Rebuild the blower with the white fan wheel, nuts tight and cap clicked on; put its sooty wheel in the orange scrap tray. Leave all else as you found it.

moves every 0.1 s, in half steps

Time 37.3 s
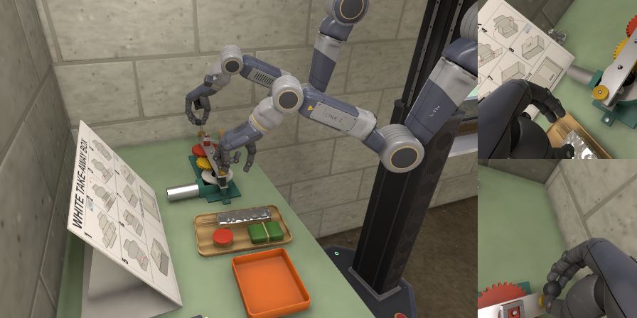C530 R472611505500600500407500536014t515532624i523562625m506561625r491540558l479539553e565595513 L506610431500600500599500489036t515479624i524428626m507428625r490460566l478461559e602591423

R444542578
R452558569r499501499l500501499
R461574555
R473588541
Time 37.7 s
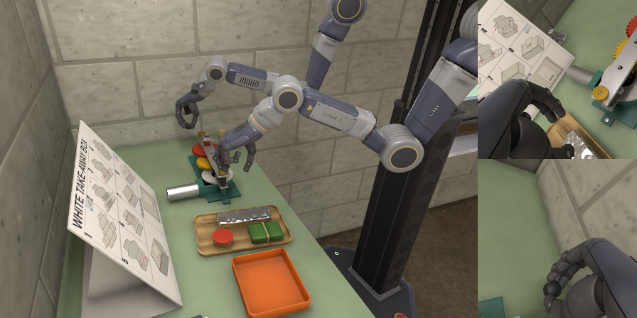C530 R461623520501600500407501536014t515532624i523562625m506561625r490541557l478541551e561593515 L506610431500600500599500489036t515479624i524428626m507428625r490460566l478461559e603591423

R482594529r500502499l500501500
R491586517
R494570509
R500544503
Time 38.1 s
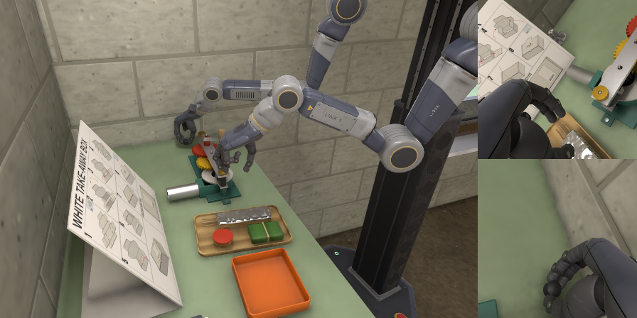C530 R458640524501600500407501536014t515532624i523562625m506561625r490543556l478542551e561593516 L506610431500600500599500489036t515479624i524428626m507428625r490460566l478461559e603591423

R502524499t501509498i499495499m500496499
R503510498t500503499i500498499m500499499
R502504499t500499500i500501500m500501500
Rt500498500i500502500m500502500
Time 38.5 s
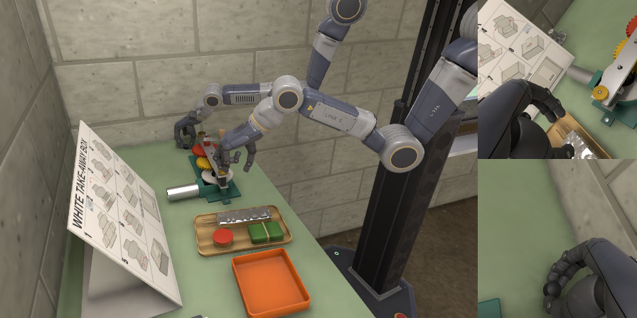C530 R458646525500600500407500536016t515531624i524562625m506561625r490543556l478542551e561593516 L506610431500600500599500489036t515479624i524428626m507428625r490460566l478461559e603591423

Rt500497500i500504500m500503500
Rt500496500i500505500m500504500
Rt500495500i500507500m500507500r500498504l501498502
Ri500504500l501497503
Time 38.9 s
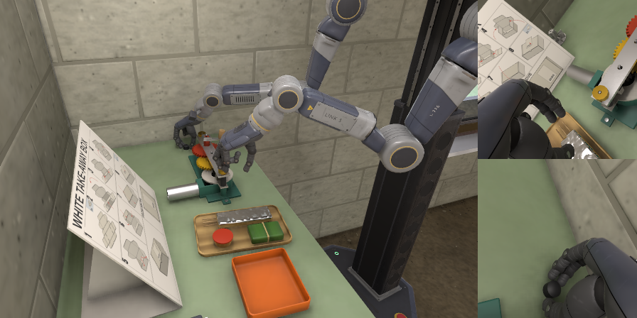C530 R457646525500600500407500536025t515527624i524567625m506566625r490543556l478541551e561593516 L506611431500600500599500489036t515479624i524428626m507428625r490460566l478461559e603591423

R504494499r500498507l501498506
R504480499r500500504
R503460498500502500500t500496500i500504500m500504500r500500504l500500503
R507436492500506500500l500500502
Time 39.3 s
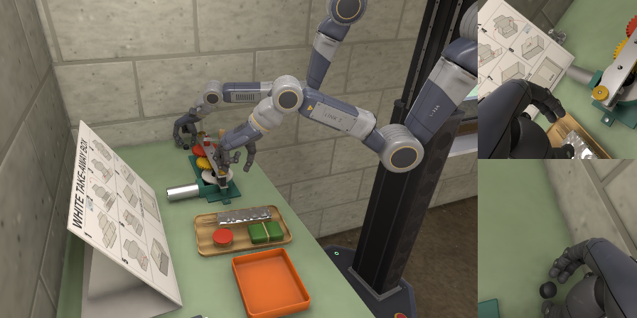C530 R458642524500600500407500537031t515524624i524570625m506570625r490541563l479539557e561593516 L506610431500600500599500489036t515479624i524428626m507428625r490460566l478461559e602591423

R512416483500512500500r500500502l500500502
R519406475500518500500r500500502e492496499
R523404470502522499500
R529424465502528499500r500499501l500500501
